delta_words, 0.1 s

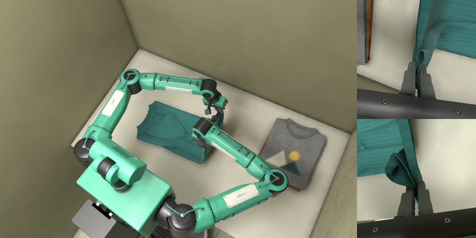R -70 1553 600, 0 100 -1, 90 0 -44, 6. L 10 1554 780, 23 97 -10, -87 26 42, 5. Base. Camera 1792, -12 89 43, 99 13 0

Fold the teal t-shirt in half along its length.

R left 24 up 22 away 11 tipaway 0 open 1 L left 23 up 22 away 11 tipaway 0 close 5
